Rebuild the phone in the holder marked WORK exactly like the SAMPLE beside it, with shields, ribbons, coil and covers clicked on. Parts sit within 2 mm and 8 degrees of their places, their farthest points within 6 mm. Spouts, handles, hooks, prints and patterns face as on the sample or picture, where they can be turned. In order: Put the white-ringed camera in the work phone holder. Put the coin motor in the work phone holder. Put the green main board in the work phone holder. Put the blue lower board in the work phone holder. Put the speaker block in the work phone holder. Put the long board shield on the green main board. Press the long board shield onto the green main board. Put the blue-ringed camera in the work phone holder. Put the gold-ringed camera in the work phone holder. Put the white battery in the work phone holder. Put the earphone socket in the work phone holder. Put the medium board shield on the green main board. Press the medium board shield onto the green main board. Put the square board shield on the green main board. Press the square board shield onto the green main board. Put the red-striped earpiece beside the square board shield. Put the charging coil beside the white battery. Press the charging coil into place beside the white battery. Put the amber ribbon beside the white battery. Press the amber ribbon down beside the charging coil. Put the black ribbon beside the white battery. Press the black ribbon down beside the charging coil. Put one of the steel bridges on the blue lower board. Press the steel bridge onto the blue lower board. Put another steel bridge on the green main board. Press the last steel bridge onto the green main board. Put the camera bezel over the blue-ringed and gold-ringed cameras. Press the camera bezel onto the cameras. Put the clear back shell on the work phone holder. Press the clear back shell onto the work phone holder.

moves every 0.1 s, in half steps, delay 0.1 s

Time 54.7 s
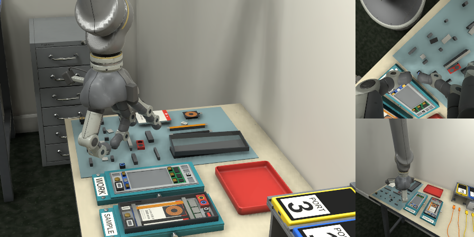C525 R468634498500600499560500580011t500482658i530619662m500516660r470624657e443469505

R489500535500536500500
R489500538502536501500e499498538
R491500539500534500500
R490500536500534500500
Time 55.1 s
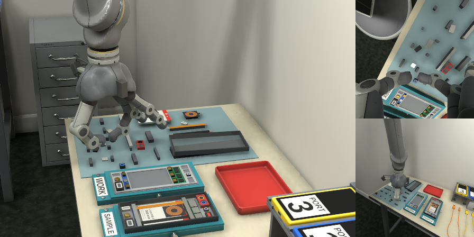C525 R466634506500600500580500561011t500482658i530619662m500516660r470624657e443469514

R490500536500536500500
R489502535500536500500
R489504538500534500500
R489508538500528500500
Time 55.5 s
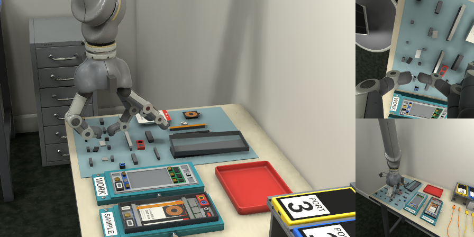C525 R463634513500600500592500539011t500482658i530619662m500516660r470624657e442469521

R490512533500520500500
R492518528500510500500
R493524523500504500500
R496524515
